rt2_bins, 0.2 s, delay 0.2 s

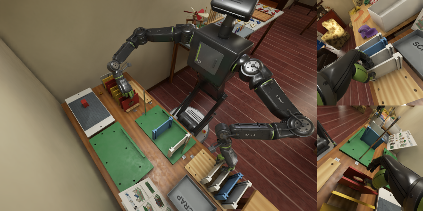R 504 -268 149, -1 2 -100, 0 100 2, 28, tips 15 25 124, 24 68 126, 7 68 125, -10 41 65, -21 39 59. L 387 437 136, 15 2 -99, 1 -100 -1, 20, tips 15 -29 124, 24 -65 126, 6 -64 125, -10 -41 66, -21 -39 59. Base. Camera 779 336 939, -39 -42 -82, -76 64 4

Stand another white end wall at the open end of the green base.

0 128 128 128 128 128 128 181 128 128 128 128 128 128 128 128 128 128 128 128 128 128 128 128 129 125 128 128 128 200 128 128 128 128 128 128 128 128 128 128 128 128 128 128 128 128 128 128
